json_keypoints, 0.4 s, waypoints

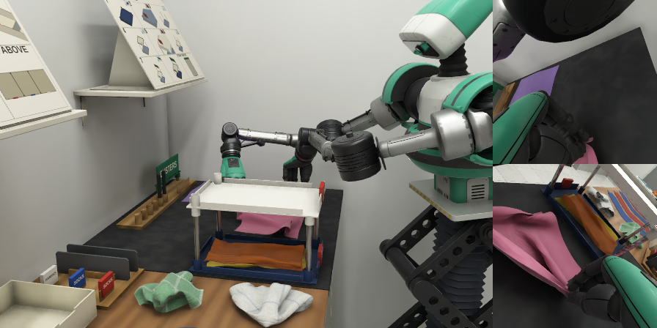R 553 -279 60, 0 -1 -100, -10 100 -1, 0, tips 17 55 122, 21 68 125, 3 61 125, -13 60 122, -27 62 110. L 350 -301 83, 0 0 -100, -21 98 0, 0, tips 14 -35 123, 24 -44 124, 3 -45 125, -13 -47 122, -28 -49 110. Base. Camera 604 1191 556, -5 -97 -25, -100 5 0
{"right": {"points": [552.1, -278.2, 180.1, 553.6, -288.9, 60.2, 551.6, -269.0, 60.0], "thumb": [16.5, 55.4, 121.7], "index": [20.8, 67.9, 125.0], "middle": [3.3, 61.1, 125.2], "ring": [-12.9, 60.0, 122.0], "little": [-27.3, 61.9, 109.5]}, "left": {"points": [350.5, -300.8, 202.8, 348.3, -291.1, 82.8, 352.4, -310.6, 82.9], "thumb": [14.2, -35.3, 123.2], "index": [24.3, -44.1, 123.6], "middle": [3.4, -45.5, 124.7], "ring": [-12.5, -46.9, 122.0], "little": [-28.0, -48.9, 109.6]}, "base": [0.0, 0.0, 0.000]}

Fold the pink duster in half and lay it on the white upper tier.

{"right": {"points": [545.5, -282.9, 213.4, 546.6, -293.6, 93.5, 545.4, -273.6, 93.4], "thumb": [17.7, 69.7, 114.7], "index": [20.1, 57.0, 122.0], "middle": [4.1, 54.7, 122.9], "ring": [-12.9, 59.9, 122.0], "little": [-27.2, 61.8, 109.6]}, "left": {"points": [341.2, -291.0, 228.4, 339.0, -281.0, 108.4, 341.4, -300.9, 108.4], "thumb": [17.2, -51.3, 117.3], "index": [19.9, -36.3, 120.2], "middle": [4.7, -40.3, 121.8], "little": [-27.9, -49.3, 109.6]}}
